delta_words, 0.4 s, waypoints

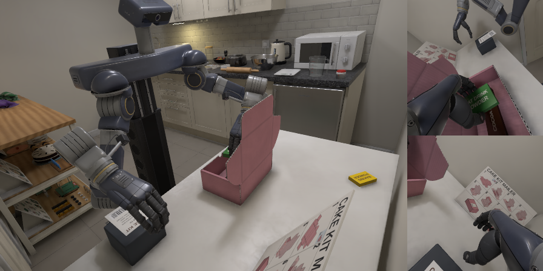R -170 403 397, 16 98 -7, 89 -17 -42, 65, tips 15 7 124, 21 86 126, 4 87 126, -13 87 122, -27 89 109. L 76 426 697, -6 100 0, 49 3 87, 50, tips 15 -15 124, 21 -79 125, 4 -80 125, -13 -80 121, -27 -76 109. Base. Camera 546, -5 45 89, 99 11 0

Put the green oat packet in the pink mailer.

R right 0 open 1t500500500i500500500m500500500r500500500l500500500 L right 4 down 52 near 2 close 15t500477496i500514498m500506499r500504499l500500500
